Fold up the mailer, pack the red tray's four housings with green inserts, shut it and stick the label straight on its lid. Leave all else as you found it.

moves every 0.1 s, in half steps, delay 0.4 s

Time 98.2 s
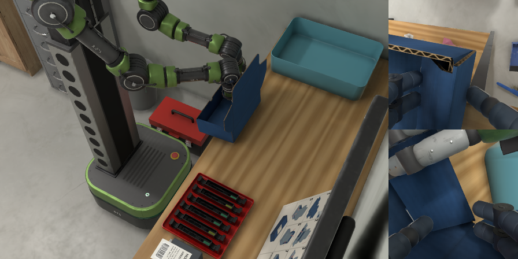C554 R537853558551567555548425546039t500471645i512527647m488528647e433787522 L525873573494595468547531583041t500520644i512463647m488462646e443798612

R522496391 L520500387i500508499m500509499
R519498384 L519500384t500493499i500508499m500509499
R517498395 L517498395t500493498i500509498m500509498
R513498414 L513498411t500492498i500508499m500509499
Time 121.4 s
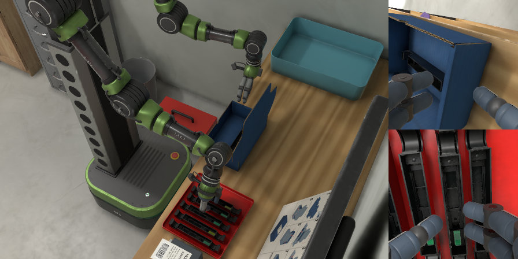C554 R498864434502600504552496585020t500481645i512518646m488518646e434782489 L533857549472571435527571565039t500529645i512472646m488472647e463796604

R501504503t500494501i500505501m500506501
Rt500494501
R498504503i500504500
R497504501t500498500
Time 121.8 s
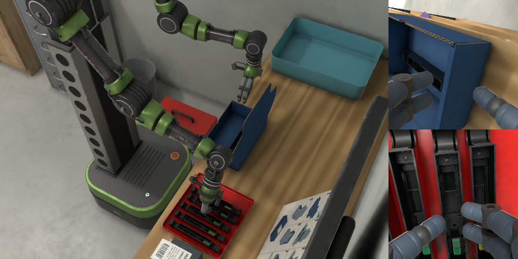C554 R499869435502600504552496585015t500484645i512516646m488516646e437781488 L533857549472571435527571565039t500529645i512472646m488472647e463796604

R497506501i500501500
R497506501
R497504501
hold
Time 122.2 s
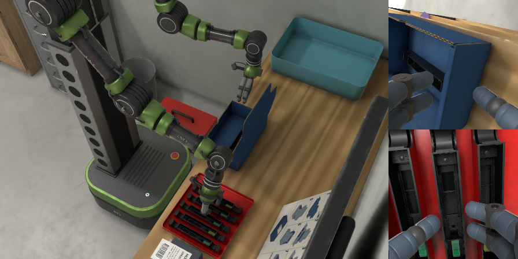C554 R499870435503600503552496585026t500478646i512521647m488521647e437780488 L533857549472571435527571565039t500529645i512472646m488472647e463796604

hold
Rt500504500i500496500m500495500
Rt500505500i500495500m500494500
R497498501t500505500i500495500
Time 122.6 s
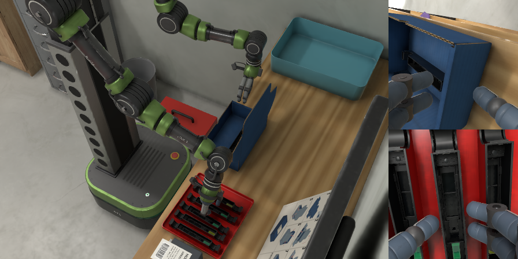C554 R499871435502600504552496585027t500477646i512522647m488521647e438780488 L533857549472571435527571565039t500529645i512472646m488472647e463796604

Rt500501500i500495500m500499500
Rt500503499i500498499m500497499
Rt500507497i500496498m500494497
Rt500511496i500493497m500491497
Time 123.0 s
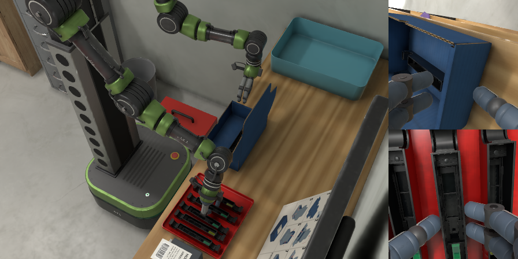C554 R499871435502600503552496585022t500480646i512519647m488518647e438780487 L533857549472571435527571565039t500529645i512472646m488472647e463796604

hold
hold
R499490502
R497480501
R497462501
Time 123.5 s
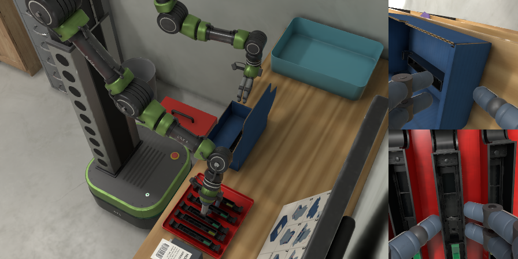C554 R499871435502600503552496585020t500481645i512518646m488518647e438780487 L533857549472571435527571565039t500529645i512472646m488472647e463796604

R497448501
R497454501
R499470502
hold
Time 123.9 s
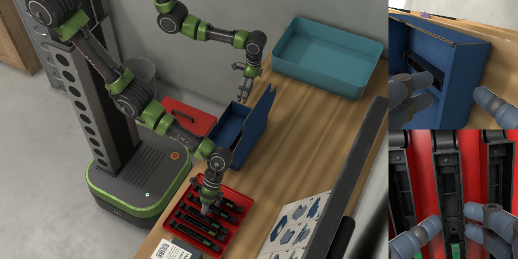C554 R499870435503600503552496585019t500481645i512518646m488517647e437780488 L533857549472571435527571565039t500529645i512472646m488472647e463796604

R499494502
hold
hold
R486482544500496500500
